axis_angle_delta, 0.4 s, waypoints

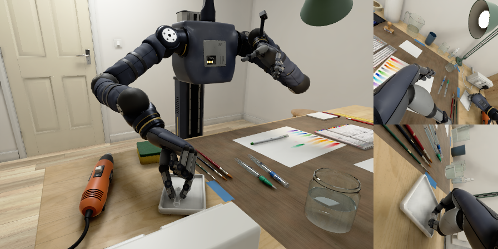R 630 -447 773, 53 -28 -80, 52 85 5, 1, tips 15 35 125, 16 56 125, 7 45 63, -11 42 56, -22 41 51. L 427 -34 1009, 29 -86 -42, -87 -42 26, 96, tips 15 12 123, 21 -106 124, 4 -106 125, -13 -107 122, -28 -104 102. Camera 975 -616 1043, -83 46 -31, 48 88 0

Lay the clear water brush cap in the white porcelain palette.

right position: 0.0 0.1 -0.5; gripper: 0.0; thumb: 0.1 0.9 -0.2; index: 0.1 -0.8 -0.3; middle: 0.0 0.0 0.0; ring: 0.0 0.0 0.0; little: 0.1 -0.1 0.1
left position: 0.0 0.0 0.0
